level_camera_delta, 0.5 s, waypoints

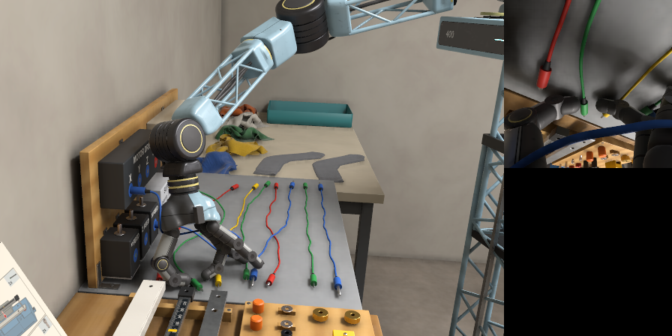R -89 524 912, 16 96 -24, 86 -2 51, 23, tips 0 -24 158, 30 125 156, 0 22 160, -30 124 157. Base. Camera 529, 1 30 95, 100 -4 0

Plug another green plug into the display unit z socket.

R501506496499501501488t500505500i500499501m500493500r500500500 B500500500
